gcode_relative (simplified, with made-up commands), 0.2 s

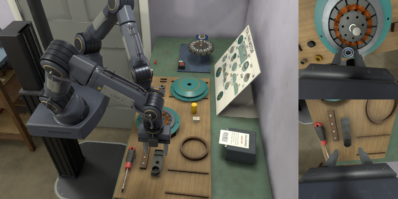R 482 -358 141, 0 0 -100, 100 0 0, 60. L 392 -79 63, 0 0 -100, -33 -95 0, 34. Base. Camera 605 -986 958, -15 74 -66, 99 15 -6

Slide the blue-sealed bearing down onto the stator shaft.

T2 G91 G1 X0.1 Y-0.4 Z0.2 A0.1 B0.2 C0.0 S0.0
